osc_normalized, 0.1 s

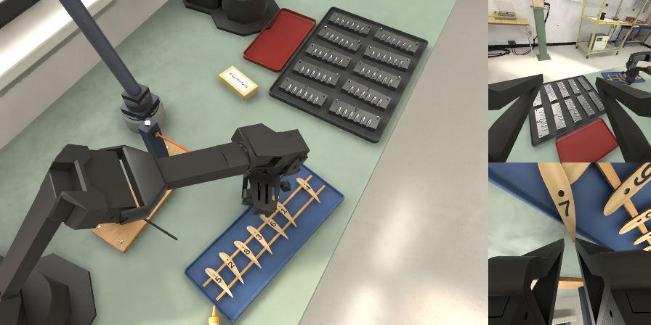R 319 -109 21, -35 -23 -91, 40 -91 8, 13. L 269 492 334, 79 -53 -31, -53 -84 6, 66. Camera 448 -393 714, -21 46 -87, 91 41 0

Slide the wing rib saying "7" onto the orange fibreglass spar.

[-0.006, 0.018, -0.001, 0.000, 0.000, 0.000, 0.59, 0.000, 0.000, 0.000, 0.000, 0.000, 0.000, -1.00]
